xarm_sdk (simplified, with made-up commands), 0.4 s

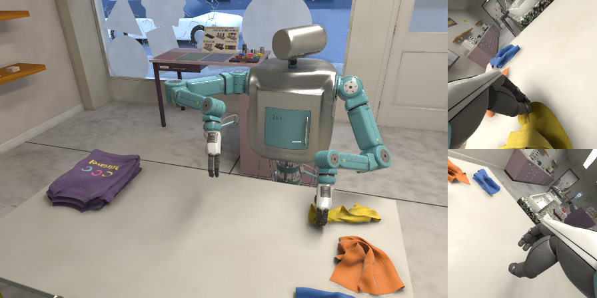R 550 -184 1002, 0 0 -100, 98 21 0, 41, tips 15 19 124, 21 75 125, 4 75 126. L 520 188 828, 0 0 -100, -99 -16 0, 0, tips 15 -39 126, 21 -50 126, 5 -49 127. Base. Camera 1457 180 1618, -82 -30 -48, -32 95 -4
right.set_servo_cartesian([550.0, -184.5, 1002.4, 179.9, -0.2, 102.4])
right.set_gripper_position(363)
right.move_thumb(15.0, 18.9, 124.3)
right.move_index(20.9, 74.8, 125.1)
right.move_middle(4.0, 74.9, 125.6)
left.set_servo_cartesian([520.1, 188.2, 828.4, -180.0, -0.1, -80.6])
left.set_gripper_position(0)
left.move_thumb(14.7, -39.4, 125.6)
left.move_index(20.5, -50.0, 125.5)
left.move_middle(4.7, -48.7, 126.7)
base.move(0.0, 0.0, 0.0)

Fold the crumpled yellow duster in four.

right.set_gripper_position(364)
right.move_thumb(15.2, 19.4, 124.3)
right.move_index(20.9, 74.9, 125.1)
right.move_middle(4.1, 74.6, 125.6)
left.set_servo_cartesian([519.6, 186.8, 828.5, -180.0, -0.1, -80.6])
left.move_thumb(19.9, -77.2, 105.9)
left.move_index(18.3, -25.1, 112.9)
left.move_middle(5.2, -34.1, 118.1)
